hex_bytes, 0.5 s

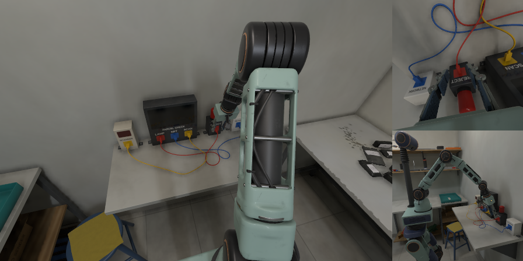R 119 581 661, -8 93 36, -97 1 -24, 50. Base. Camera 681, 0 67 74, 100 0 0

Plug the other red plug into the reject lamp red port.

A8A7F94F27EE7E780CA36800800800
